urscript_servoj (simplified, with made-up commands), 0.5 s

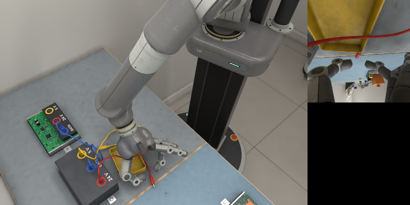R joints -11 55 -31 115 -77 -68 -42, 541 15 888, 13 53 -84, -93 37 9, 32, tips 0 -29 157, 30 125 156, 0 27 160, -30 125 157. Torso joints 875. Camera 848 218 1701, -54 -34 -77, -54 84 1
servoj([-0.1897, 0.9558, -0.5443, 2.0104, -1.3391, -1.1918, -0.7408])
rq_move(201)
set_thumb([0.000, -0.029, 0.157])
set_index([0.030, 0.125, 0.156])
set_middle([0.000, 0.027, 0.160])
set_ring([-0.030, 0.125, 0.157])
set_torso([0.875])

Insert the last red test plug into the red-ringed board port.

servoj([-0.1909, 0.9795, -0.5327, 2.0062, -1.3219, -1.1739, -0.7514])
rq_move(217)
set_thumb([0.000, -0.024, 0.157])
set_middle([0.000, 0.022, 0.160])
